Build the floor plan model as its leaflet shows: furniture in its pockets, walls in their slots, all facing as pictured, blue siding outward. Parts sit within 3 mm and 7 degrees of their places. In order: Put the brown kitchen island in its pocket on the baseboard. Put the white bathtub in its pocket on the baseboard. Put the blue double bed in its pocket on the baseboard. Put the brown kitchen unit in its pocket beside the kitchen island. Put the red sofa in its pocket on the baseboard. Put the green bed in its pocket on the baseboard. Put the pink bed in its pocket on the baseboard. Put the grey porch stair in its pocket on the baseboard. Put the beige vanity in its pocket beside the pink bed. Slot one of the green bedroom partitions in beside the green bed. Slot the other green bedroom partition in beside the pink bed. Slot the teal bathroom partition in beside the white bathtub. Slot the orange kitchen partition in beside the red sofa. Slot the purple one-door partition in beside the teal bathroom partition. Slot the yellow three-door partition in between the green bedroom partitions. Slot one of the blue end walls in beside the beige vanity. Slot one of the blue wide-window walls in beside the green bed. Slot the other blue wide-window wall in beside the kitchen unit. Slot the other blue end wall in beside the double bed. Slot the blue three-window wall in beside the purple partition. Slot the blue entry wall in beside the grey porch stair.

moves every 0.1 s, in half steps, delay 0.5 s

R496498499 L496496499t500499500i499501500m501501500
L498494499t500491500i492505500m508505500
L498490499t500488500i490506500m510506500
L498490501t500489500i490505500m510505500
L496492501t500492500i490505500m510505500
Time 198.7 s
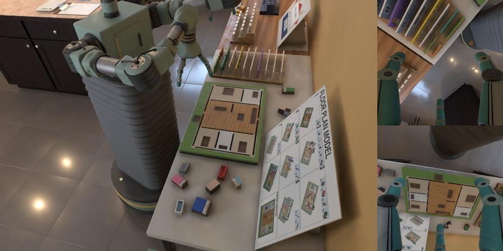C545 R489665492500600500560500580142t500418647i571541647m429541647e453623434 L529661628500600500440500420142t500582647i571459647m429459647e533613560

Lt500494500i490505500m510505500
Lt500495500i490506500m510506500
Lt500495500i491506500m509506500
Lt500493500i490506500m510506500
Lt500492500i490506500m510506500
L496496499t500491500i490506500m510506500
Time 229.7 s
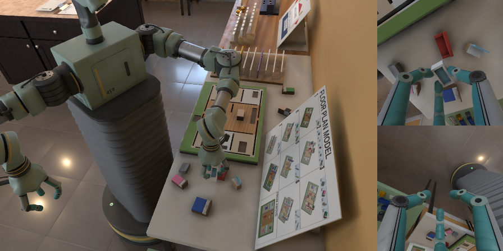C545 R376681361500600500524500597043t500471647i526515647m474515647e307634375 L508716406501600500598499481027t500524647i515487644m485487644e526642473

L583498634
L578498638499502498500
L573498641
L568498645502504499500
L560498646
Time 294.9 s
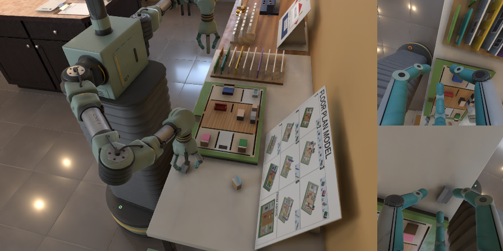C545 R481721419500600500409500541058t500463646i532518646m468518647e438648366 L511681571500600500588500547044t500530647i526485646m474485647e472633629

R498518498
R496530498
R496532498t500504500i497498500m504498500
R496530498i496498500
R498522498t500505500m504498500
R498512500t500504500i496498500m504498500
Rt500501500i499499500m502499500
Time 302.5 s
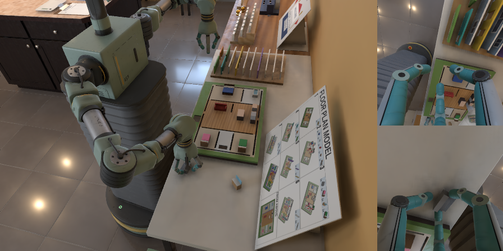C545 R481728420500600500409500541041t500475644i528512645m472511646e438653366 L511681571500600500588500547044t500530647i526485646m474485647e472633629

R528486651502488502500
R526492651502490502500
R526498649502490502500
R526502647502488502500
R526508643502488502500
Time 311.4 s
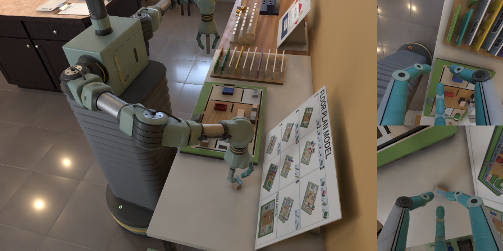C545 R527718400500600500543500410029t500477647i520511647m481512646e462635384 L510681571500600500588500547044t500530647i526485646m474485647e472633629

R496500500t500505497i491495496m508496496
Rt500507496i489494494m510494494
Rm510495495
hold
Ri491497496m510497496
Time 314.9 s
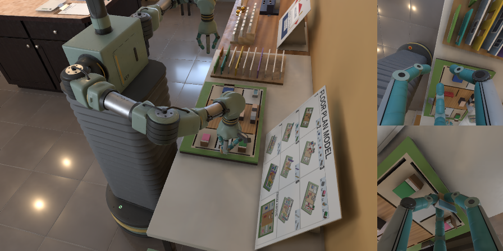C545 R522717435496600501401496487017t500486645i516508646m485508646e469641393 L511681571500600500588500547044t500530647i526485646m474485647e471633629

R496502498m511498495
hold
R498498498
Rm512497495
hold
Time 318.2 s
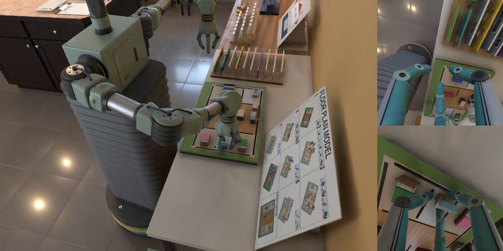C545 R521722442497600500403497526034t500475647i522513647m478512647e471646397 L511682573500600500589500545037t500526647i523487647m477487647e471633629

R451374463500516500500 L563552614502552496500t500495498i494503498m506503498
R418406440500518500500 L561552614502552496500t500498500i499501500m501501500
R398440423498518500500 L561552612502552494500t500496498i496503498m505503498
R382470411500518500500 L557552607502546494500t500501500i500500501m500501500
R378486407500518500500 L553550597502540494500t500501501i500500501m499499501
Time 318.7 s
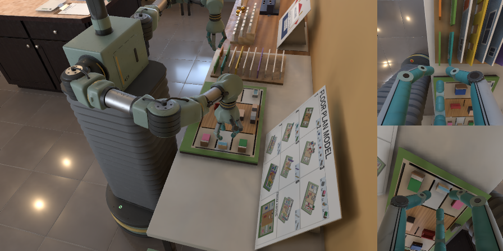C545 R521702442497600500405497531043t500470647i525515647m475515647e471635395 L523691593501600499598500520027t500521647i519489646m482489647e463633632

R376490407500520500500 L542546577502530496500
R376492407498520500500 L529540553502522498500t500501501
R376490409498520500500 L515526530502512498500
R376492407500520500500 L506512512502506498500m499500500
R376490407500520500500 L500500502
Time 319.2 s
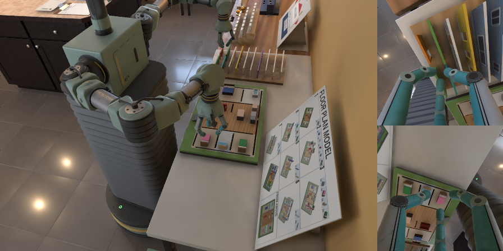C545 R503686428498600500410498543043t500470647i526515647m474515647e457623379 L536703618503600498599497483019t500518645i516491646m486492645e465633631

R374492407500518500500
R376490409500518500500
R376490409500518500500
R378490409500518500500
R378492409498516500500
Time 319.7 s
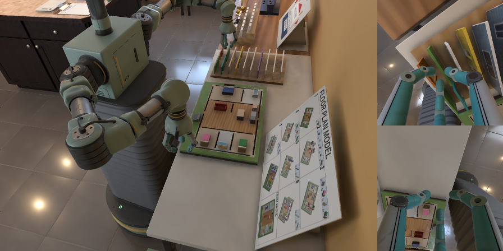C545 R477684408499600500417500556043t500470647i526515647m474515647e429624361 L542710627504600499596496471022t500519647i517491647m484490647e470635629

R382492413498514500500
R388492419500512502500
R408492432500510502500
R431494448500508502500
R461496469
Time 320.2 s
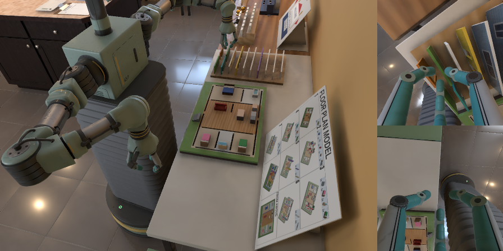C545 R450682388500600500426500567044t500470647i526515647m474515647e392627354 L542710627504600499596496471023t500519647i517491647m483491647e470635629

hold
hold
hold
hold
L498506500
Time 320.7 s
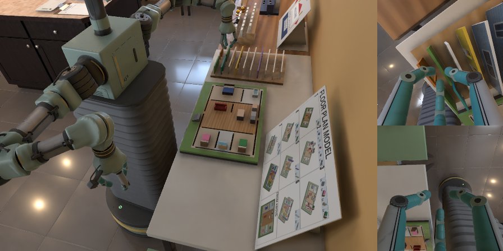C545 R430681373500600501432500573044t500470647i526515647m474515647e363635358 L541710627504600499596496471023t500519647i517491647m483491647e471635629

R496498500 L498518500t500496500i497502500m504502500
L498530500t500495500i496502500
L500532500t500495500i496502500m504502500
L500528500500500500500t500495500i496502500m505502500
L498522500t500497498i496502498m504502498
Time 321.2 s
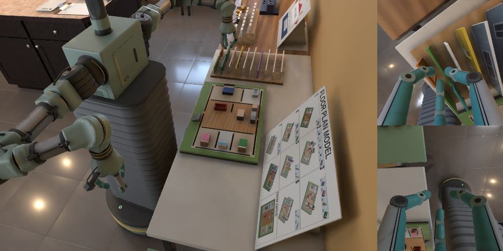C545 R429681372500600500432500573044t500470647i526515647m474515647e361635359 L542710627504600499596496471023t500519647i517491647m483491647e471635629

L496512500t500489494i486508492m514508492
Lt500481489i477514483m523514483
Lt500478487i476515481m524515481
Lt500477485i478516481m522516481
Lt500477485i476516479m524516479
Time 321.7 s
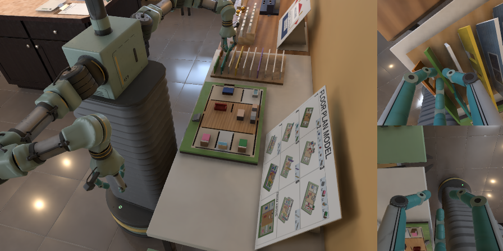C545 R429681372500600500432500573044t500470647i526515647m474515647e361635359 L542717627504600499596496471012t500513647i512493647m488493647e472636629

Lt500477485i476516478m524516478
hold
hold
L498484500
L498468500
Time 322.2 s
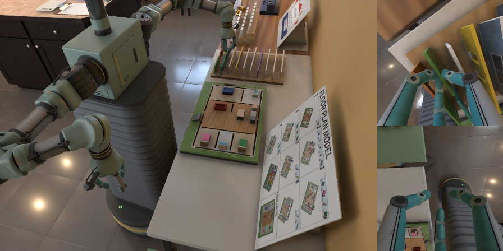C545 R429681372500600500432500573044t500470647i526515647m474515647e361635359 L542718627504600499596496471001t500511645i505494643m495494643e473636628

L498442500
L498424498
L500404490
L501398474
L508418436
L513450394
L518480359
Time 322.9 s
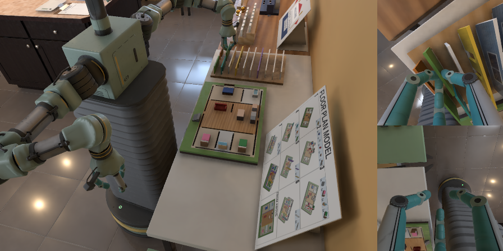C545 R429681372500600500432500573044t500470647i526515647m474515647e361635359 L542714627504600499596496471001t500510645i505494643m495494643e472636629

L520492349502500500500
L518498347
Re502502500 L516498348e571512460
L512498348500498500500
L510496348
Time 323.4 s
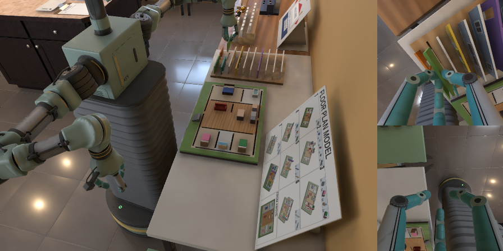C545 R429681372500600500432500573044t500470647i526515647m474515647e361635359 L543697618504600499596496471001t500510645i505494643m495494643e471634629

L504496348
L502498348500500500500
L498496348
L496498348
L490496348500498498500
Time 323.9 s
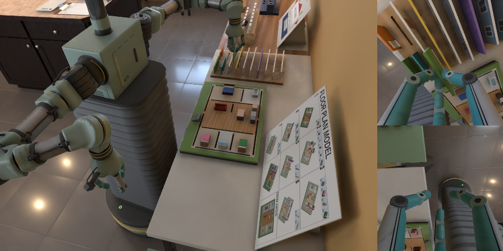C545 R429681372500600500432500573044t500470647i526515647m474515647e361636359 L548696585504600500596496471001t500510645i505494643m495494643e485637622

L488498348
L484496350
L480498350502500500500
L476498351
L474498351
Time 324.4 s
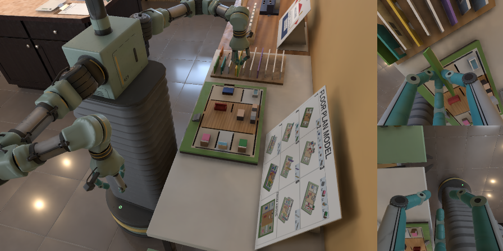C545 R429681372500600500432500573044t500470647i526515647m474515647e361636359 L548696553504600501596496472001t500510645i505494643m495494643e502640607

L470498353
L466496353500498498500
L462496355
L462496355
L458498355500500500500
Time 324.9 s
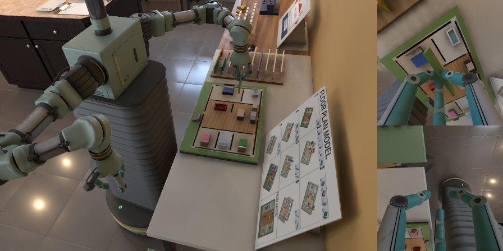C545 R429681372500600500432500573044t500470647i526515647m474515647e361636359 L545696520505600502596496472001t500510645i505494643m495494643e517642584

L456498355
L454498357500500500500
L456502361
L463526383
L472554411500500498500
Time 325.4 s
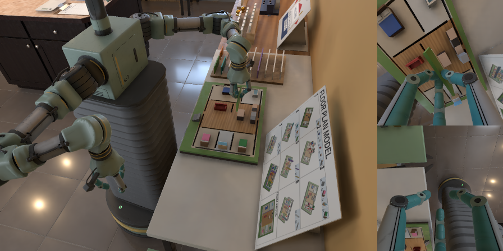C545 R429681372500600500432500573044t500470647i526515647m474515647e361636359 L539696487505600503596496473001t500510645i505494643m495494643e526643555

L483572452
L491568480
L498544500
hold
hold
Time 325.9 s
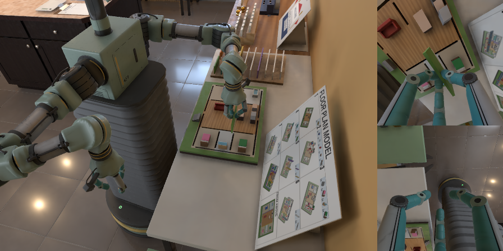C545 R429681372500600500432500573044t500470647i526515647m474515647e361636359 L530697456505600504596496473001t500510645i505494643m495494643e524643525

hold
R498498502
hold
hold
hold
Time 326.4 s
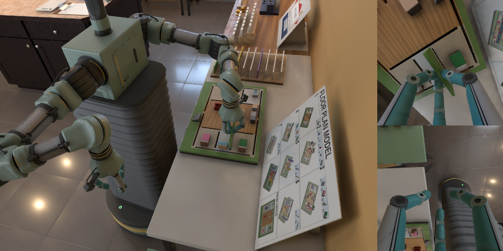C545 R429681372500600500432500573044t500470647i526515647m474515647e361636359 L528709450505600504596496473001t500510645i505494643m495494643e521651518

hold
hold
L500496506
Le498508498
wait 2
L498498502
hold
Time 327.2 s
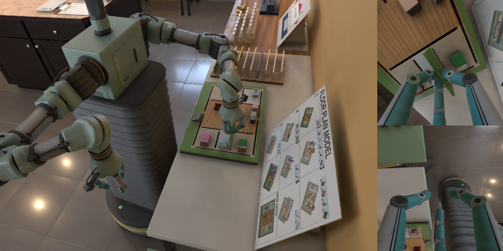C545 R429681372500600500432500573044t500470647i526515647m474515647e361636359 L528709450506600504596496473001t500510645i505494643m495494643e521651519

L498502502500498502500
L500508502502498504500
L500516502
L500518502502500502500
L498516502
L496510498
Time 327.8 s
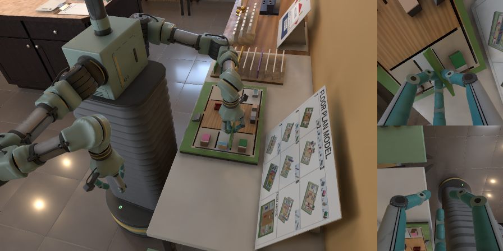C545 R429681372500600500432500573044t500470647i526515647m474515647e361636359 L528709450506600504596496473001t500510645i505494643m495494643e521652519

L496504496
L498504498498500500500
L500506504494500502500
L500512510490500502500
L500510510490500502500t500487492i486510489m514510489
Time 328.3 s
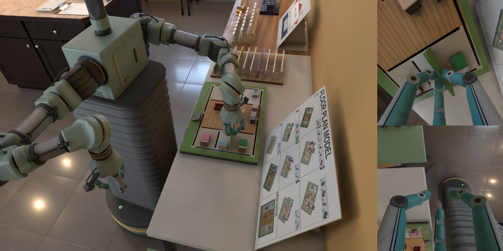C545 R429681372500600500432500573044t500470647i526515647m474515647e361636359 L528713450504600505597498474001t500510645i505494643m495494643e521654518

Lt500499499i498501499m502501499
L500500504t500501500i501499500m499499500
Lt500502500i502499500m498499500
Lt500503500i503499500m497499500
Lt500507500i507497500m493497500
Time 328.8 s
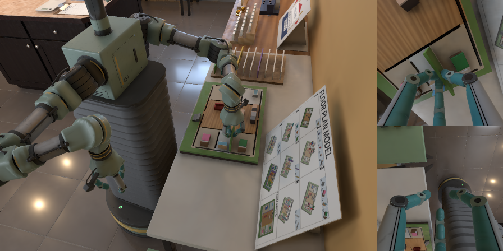C545 R429681372500600500432500573044t500470647i526515647m474515647e361636359 L528715450503600503597498474001t500510645i505494643m495494643e520656519

Lt500509501i509497502m491496502
Lt500507501i509497502m491497502
Li506498502m493498502
Li504499501
Li502499501
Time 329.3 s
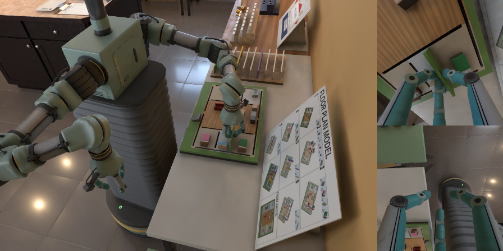C545 R429681372500600500432500573044t500470647i526515647m474515647e361636359 L528716451502600500597498474007t500514645i508493644m492493644e520658521

hold
hold
L498486502i501500500
L498474506
L501454524
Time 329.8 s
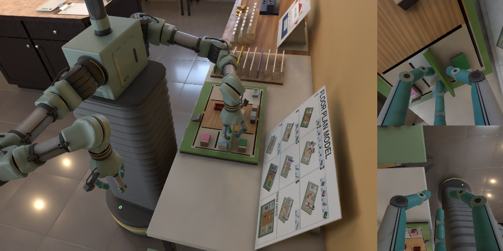C545 R429681372500600500432500573044t500470647i526515647m474515647e361636359 L528716451502600500597498474027t500522646i518489646m482489646e521658521

L503446552t500497500i498501500m502501500
L508452594t500494498i492504497m507504497
L511468630t500498500i498501500m501501500
L512486654500502500500t500494497i491505496m508505496
L510494664t500487494i483510491m516510491
L508498664t500499500i498501500m501501500e490506654
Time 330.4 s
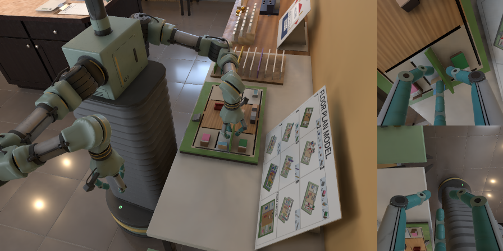C545 R429681372500600500432500573044t500470647i526515647m474515647e361636359 L528714451502600500597498474028t500522646i519489646m481489646e521656522

L506498662t500496499i495503498m505503498e480500653
L502498662t500509505i510493506m490494506e468498651
L500498662i509495504
L498498664500502500500m492495504
L496498662
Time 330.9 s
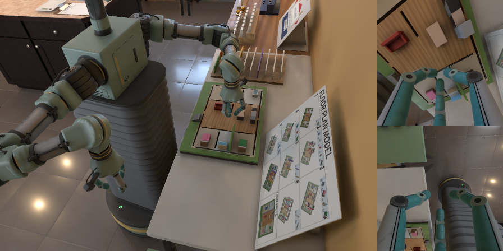C545 R429681372500600500432500573044t500470647i526515647m474515647e361636359 L531706477503600500596497473008t500514643i509494643m490494642e525652548

L494498664
L490500662
L488498662500502500500
L486498660
L482496661
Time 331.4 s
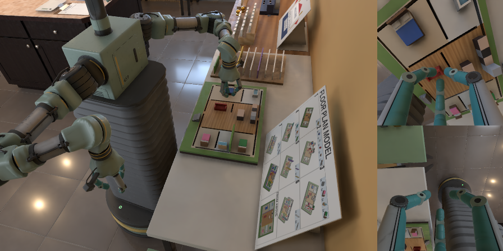C545 R429681372500600500432500573044t500470647i526515647m474515647e361636359 L532706512503600500596497473020t500519647i515491646m484491646e518651581

L480498661
L478498661
L476498659
L474500655500502498500
L474504645
